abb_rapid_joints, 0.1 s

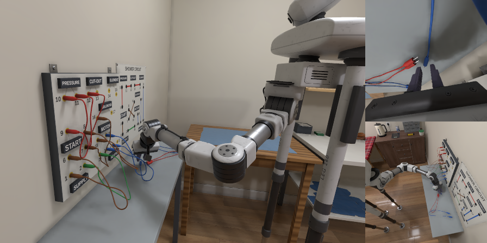R joints -52 70 90 102 -77 -60 12, 800 -120 835, 29 -49 -82, 87 49 1, 22. Torso joints 645. Base. Camera 615 773 1247, 0 -97 -24, -100 -1 6
MoveAbsJ [-51.6,70.1,89.7,102.2,-76.8,-60.2,12.2], vmax, fine, tool0;
g_MoveTo 21.6;
Set_torso [644.9];
Set_base [0.0,0.0,0.0];

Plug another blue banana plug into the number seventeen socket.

MoveAbsJ [-51.5,70.4,90.4,101.9,-77.1,-59.6,12.4], vmax, fine, tool0;
Set_base [-0.1,0.0,0.0];
